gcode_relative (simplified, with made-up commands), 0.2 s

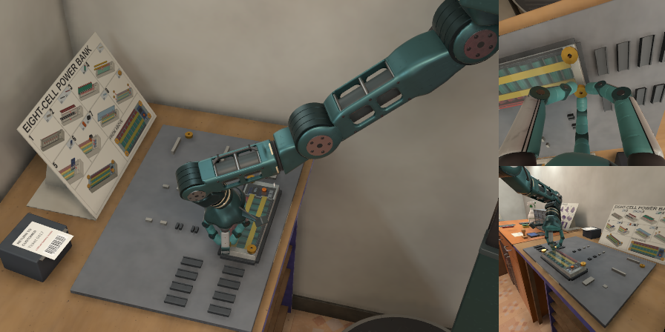R 455 263 56, 0 0 -100, 51 86 1, 16, tips 0 -17 152, 13 8 151, -14 8 152. Base. Camera -82 1148 1267, 35 -64 -68, -88 -47 0

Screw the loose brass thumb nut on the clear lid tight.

G91 G1 X-0.3 Y-0.4 Z0.0 A0.2 B0.0 C-24.7 S0.6
